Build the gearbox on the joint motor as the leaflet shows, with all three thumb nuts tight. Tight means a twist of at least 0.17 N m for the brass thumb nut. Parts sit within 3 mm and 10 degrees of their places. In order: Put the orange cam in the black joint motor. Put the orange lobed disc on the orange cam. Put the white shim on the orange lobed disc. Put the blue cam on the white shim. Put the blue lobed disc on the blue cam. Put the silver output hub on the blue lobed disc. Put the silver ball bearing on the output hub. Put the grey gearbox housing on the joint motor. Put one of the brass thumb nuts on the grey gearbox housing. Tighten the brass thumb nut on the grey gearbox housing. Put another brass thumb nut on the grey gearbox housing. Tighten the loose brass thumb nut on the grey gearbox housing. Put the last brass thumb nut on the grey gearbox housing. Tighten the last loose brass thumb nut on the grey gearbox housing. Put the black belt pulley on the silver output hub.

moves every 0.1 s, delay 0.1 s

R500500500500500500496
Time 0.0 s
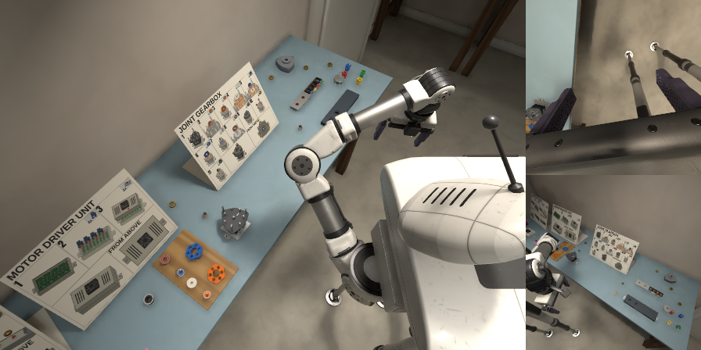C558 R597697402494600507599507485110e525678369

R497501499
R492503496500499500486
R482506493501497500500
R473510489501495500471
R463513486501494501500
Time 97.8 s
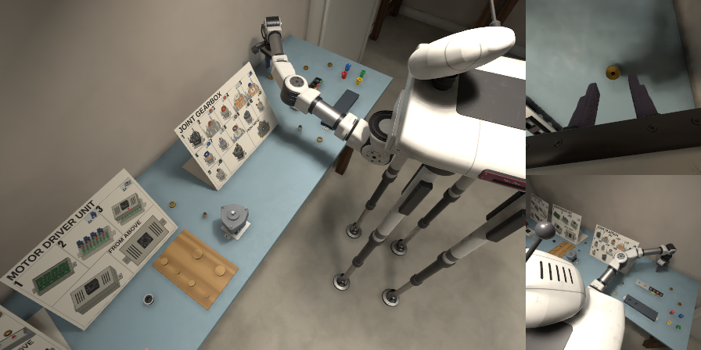C558 R507767560500600500435500576040e526714473

R500521500
R500522500
R500520500
R500516500
R501509500
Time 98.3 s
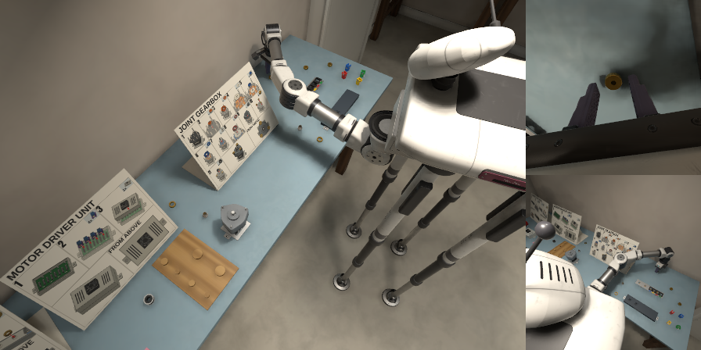C558 R507777560500600500435500576040e525719472

hold
R500500500
R500500500500500500474
R500500500
hold
hold
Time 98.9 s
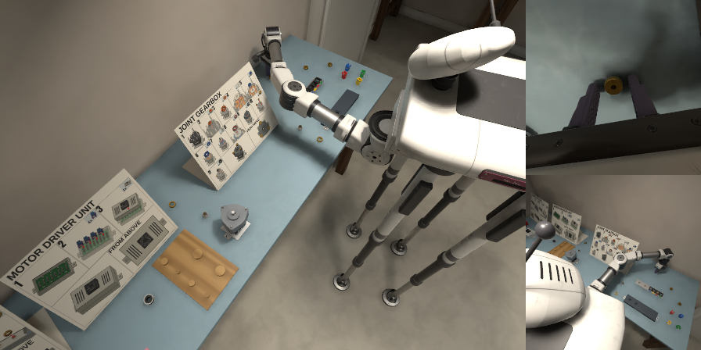C558 R507779560500600500435500576033e525720472

hold
hold
hold
R500500500500500500490
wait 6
R500494500
R500488500
R500478500
R500471500
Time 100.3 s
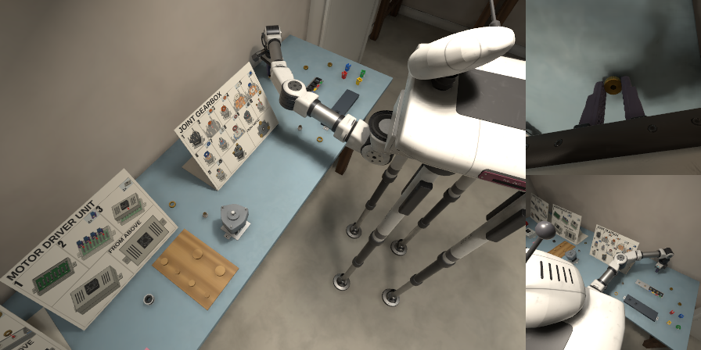C558 R507776560500600500435500576022e525717472

R500466500
R500468500
R500475500
R500484500
R500492500
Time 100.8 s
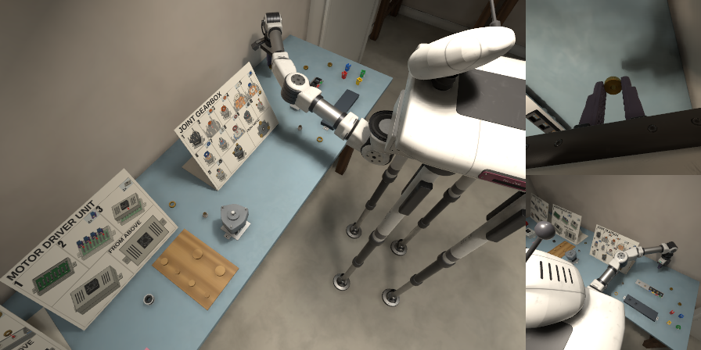C558 R507761560500600500435500576022e527711473

hold
hold
hold
R499497495500499500500
R498492490500498500500
R495484482500495500500
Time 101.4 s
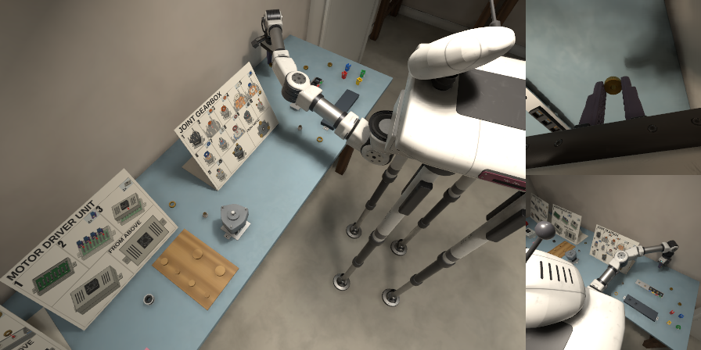C558 R507760560500600500435500576022e527710473

R494478475500493500500
R492472466500490499500e483487467
R491467460500488499500e483486463
R490464456500487500500
R490463455499487500500
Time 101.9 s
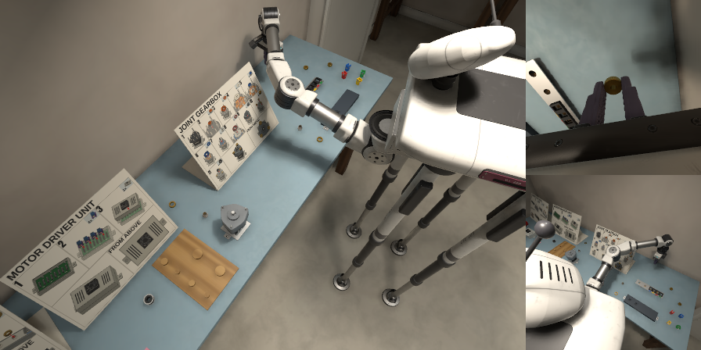C558 R503748546500600500425500566022e520704458

R490463454499487499500
R491464454499487499500
R492467452500486500500
R494470449500486500500
R497476446500486499500
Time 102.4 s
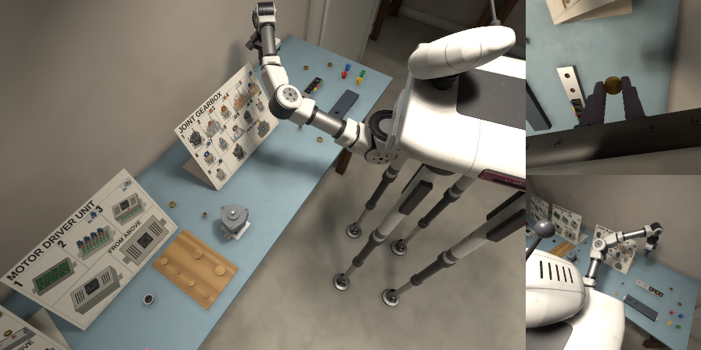C558 R499728520499600500410499544022e516692432

R499482444499486499500
R502488442499486499500
R505493441499486499500e506495444
R507497440500486499500e508500443
R507499440500487499500e511502443
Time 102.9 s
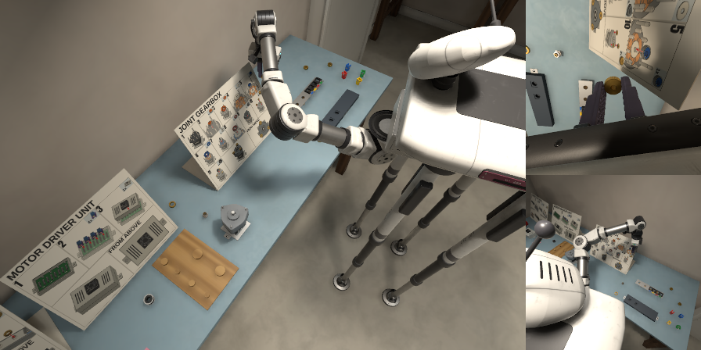C558 R499721494500600500403500523022e517688410

R504500440499487500500e515502445
R500500441499486499500
R494500441500486499500
R487500442500486499500e529492453
R480500444499486500500e529491460
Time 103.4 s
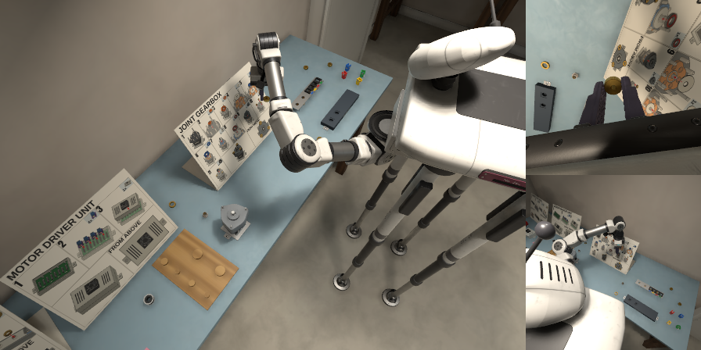C558 R500721461500600500400500497022e529688377

R475500447499486500500
R469500449500486500500
R466501450500486500500
R466502450500487501500
R468504450499487501500
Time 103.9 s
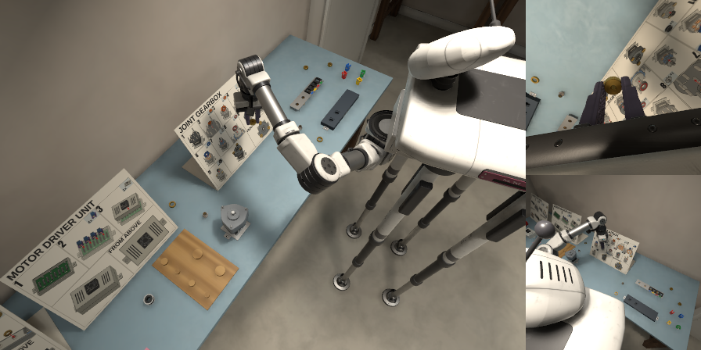C558 R488721437500600500403500475022e537688366

R471507449499487500500e510509484
R474510448500486500500e509511484
R478513447500486501500e511511483
R481515446500486501500
R484518445499487501500
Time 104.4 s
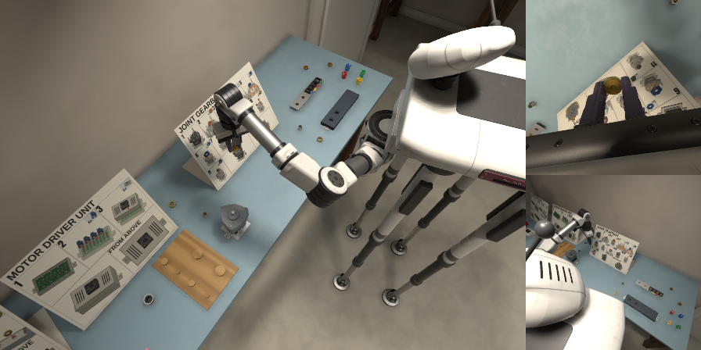C558 R474725410500600500412500453022e542693358

R486519446500487500500
R488519448500488500500
R489518452500488500500
R490519461499490500500
R492520469499493500500
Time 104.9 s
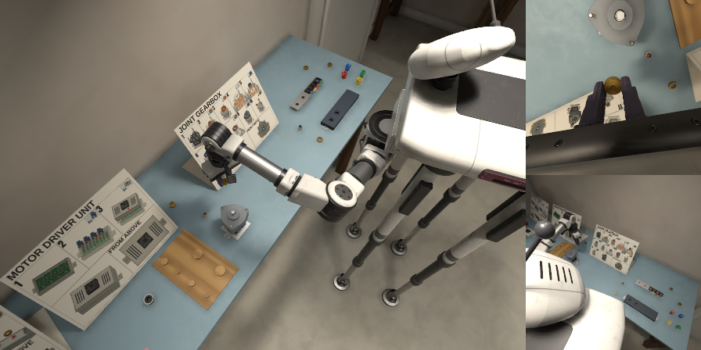C558 R467734384500600500425500434022e548698351

R495524479500495501500
R497527486500497501500
R499524493e501515494
R499518499
R500510500
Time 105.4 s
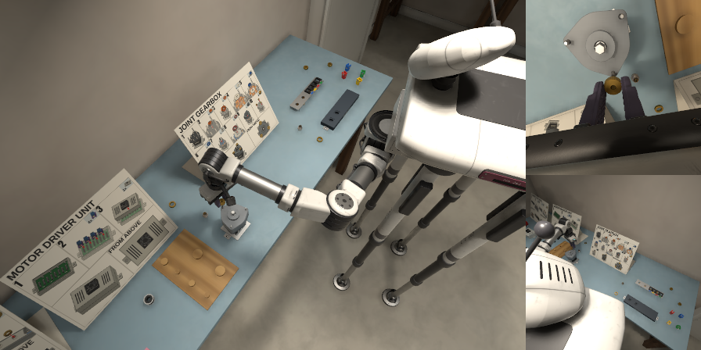C558 R465747373499600500430499428022e550706347

hold
hold
hold
R500505501
R500509501
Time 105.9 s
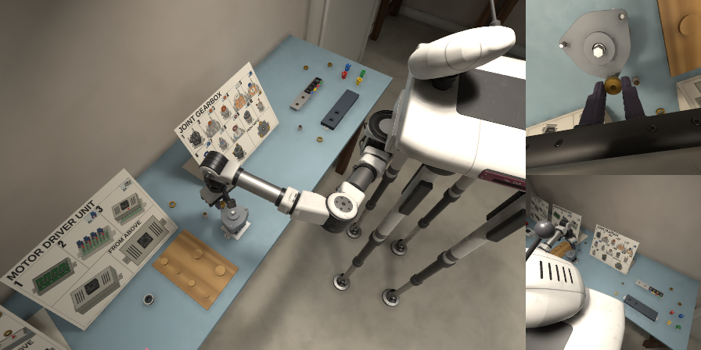C558 R465749374499600500430499428022e550706347

R499512501
R499510501
R500507501
hold
hold
R500502500500521500500
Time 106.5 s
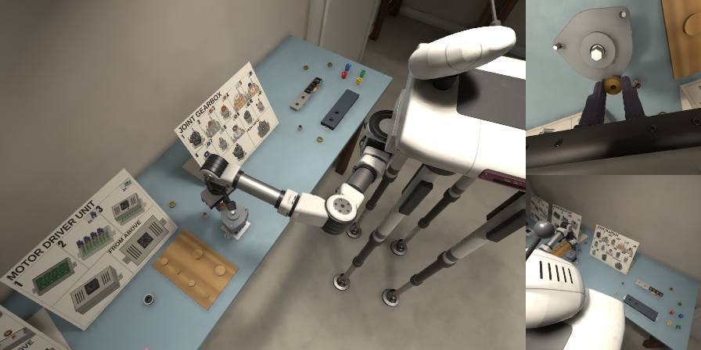C558 R465753374499600500430499428022e550708346

R500502500499543500500
R500502500499555500500
R500502501499556500500
R500502501499556500500
R500502500499557500500
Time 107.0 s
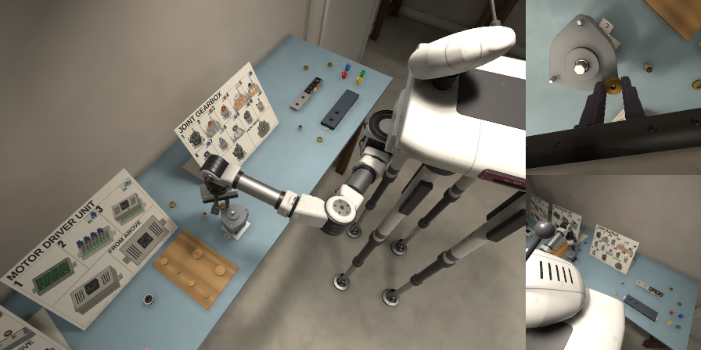C558 R465753374499600500401499487022e549710346

R500502500499557500500
R500502500499556500500
R500502501498556500500e497509500
R500502501499557500500
R500502501499557500500e499502500
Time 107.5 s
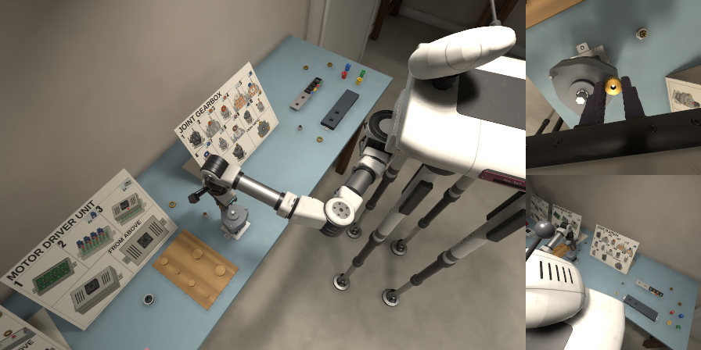C558 R465753374499600500441500581022e549713346

R500502501499556500500e502492500
R499502501499556500500
R499502501498557499500
R499502501498557499500
R499502501499556500500
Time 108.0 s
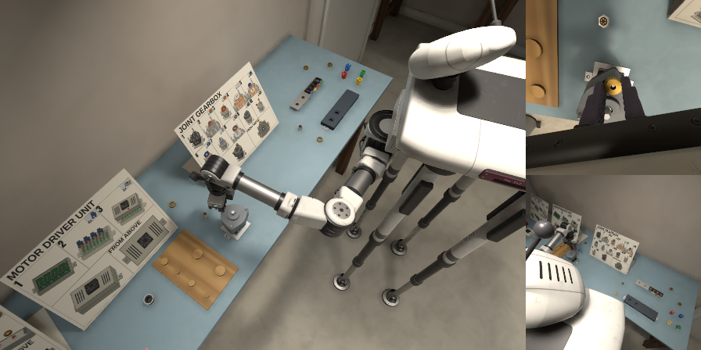C558 R465753374499600500525500597022e549712346

R499501501499556500500
R500501501499557500500
R500501501499557500500
R500501501499556500500e502493500
R500501502499556500500
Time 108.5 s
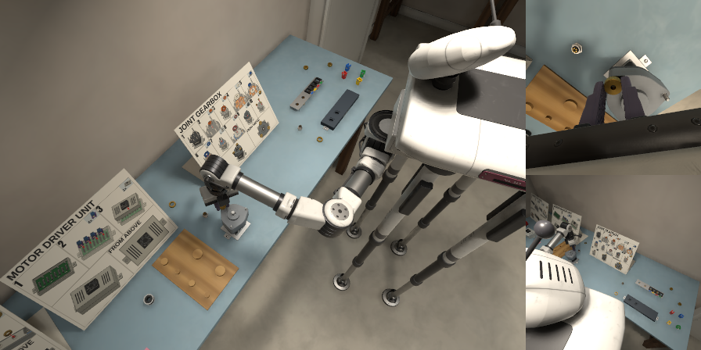C558 R465753374500600500595500532022e549713346

R500501502499556500500
R500501502499556500500
R500501501499557500500
R500501501499557500500
R500501501499556499500
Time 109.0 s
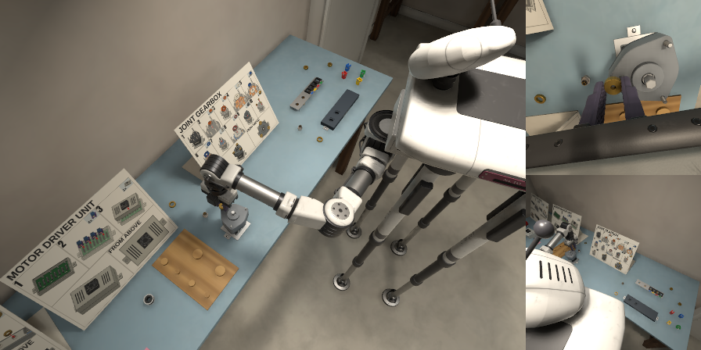C558 R465753374499600500573500432022e549713346

R500501501499556499500
R500501501499553499515
R501501501499534500507
R501501501500514500500
hold
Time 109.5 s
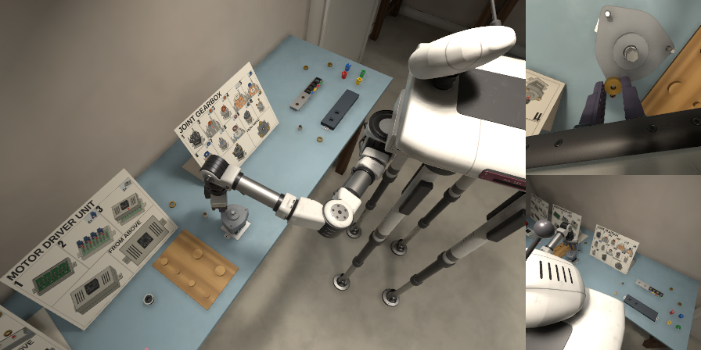C558 R465753374499600500505500400026e549714346

hold
hold
R499500500499496500500
R499500500500477500500
R500500500501456500500
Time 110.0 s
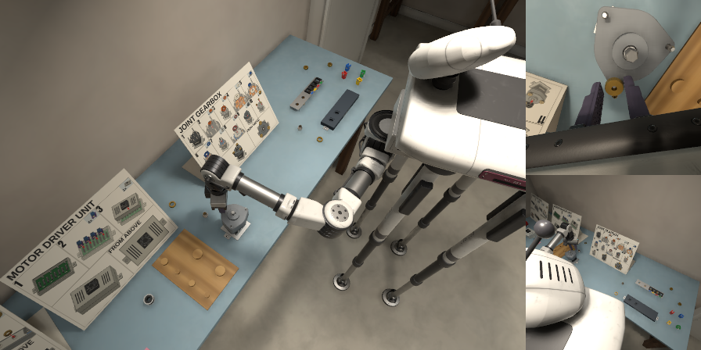C558 R465754374499600500507500400029e548714346

R501500500501443500500
R500500500501441500500
R500500500501441500500
R500500500501441500500
R500500500501441500500
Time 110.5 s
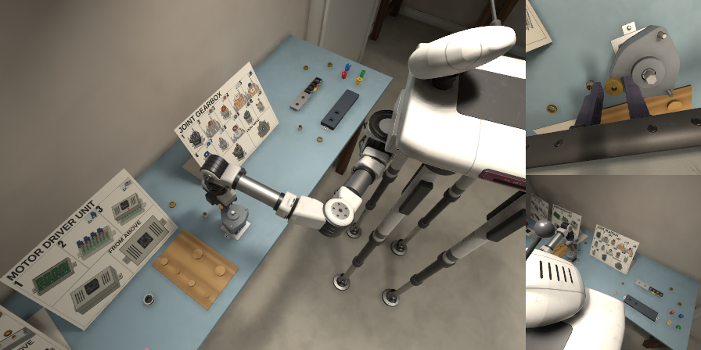C558 R465754374500600500587500451029e549711346

R500500500501441501500
R500500500501441501500
R500500500501441500500
R500500500501441500500
R500500500501441501500
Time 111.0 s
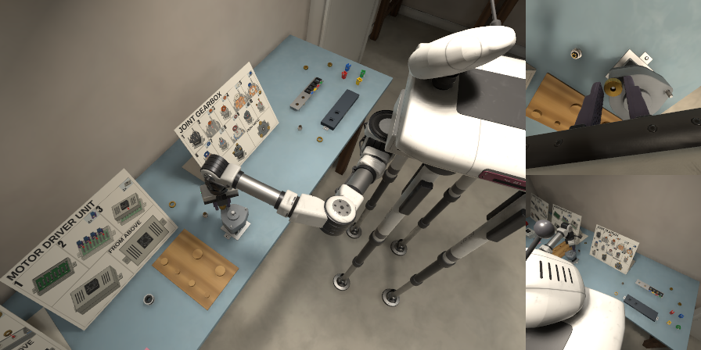C558 R465754374500600500591501541029e549709346

R500500500501441501500
R500499500501441500500
R500499500502441500500
R500500500501441501500
R500500499501441500500
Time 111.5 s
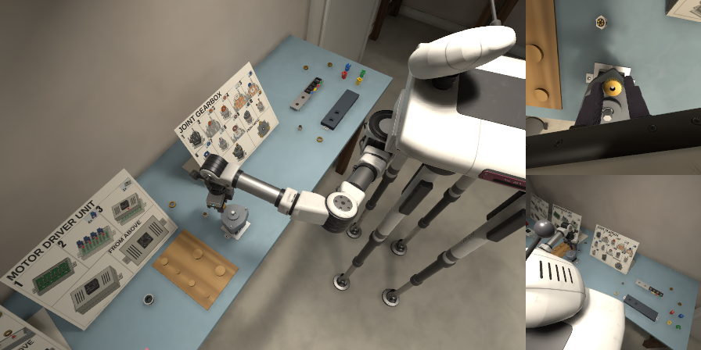C558 R465754374500600500511500599029e550705347

R500500500501441500500
R500500500501441500500
R500500500501441500500
R500500500501441501500
R500500500501441501500e501493502
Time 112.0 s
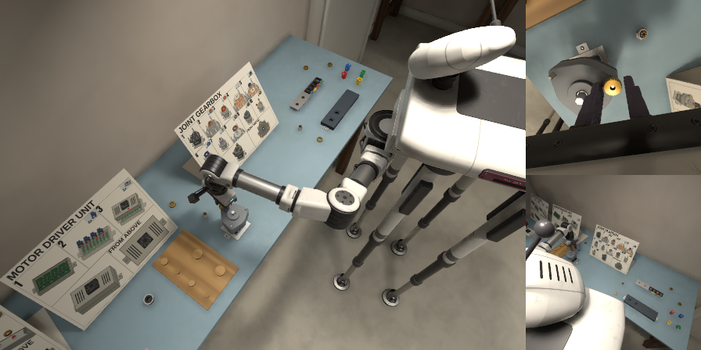C558 R465754374500600500420500560029e551700348

R500500500501441500500
R500500500501441500500
R500500500501441500500
R500499500501445500500
R500500500501464500500
